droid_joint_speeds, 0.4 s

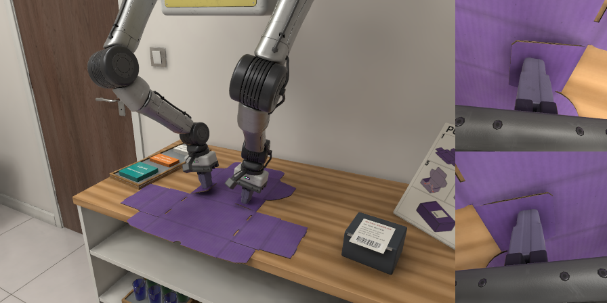R joints -45 -5 -16 89 -9 -45 14, 1 -68 22, 0 16 -99, -1 99 16, 0. L joints -46 -1 -17 94 0 -46 11, 1 81 37, 0 -23 -97, -1 97 -23, 0. Torso joints 728. Base. Camera -866 -491 581, 80 46 -38, 49 -87 -1

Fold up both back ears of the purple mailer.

[0.00, -0.02, 0.00, -0.01, -0.05, 0.00, 0.02, 1.00, -0.01, 0.04, 0.00, 0.03, 0.08, 0.01, -0.03, 1.00, 0.000, 0.000, 0.000, 0.000]
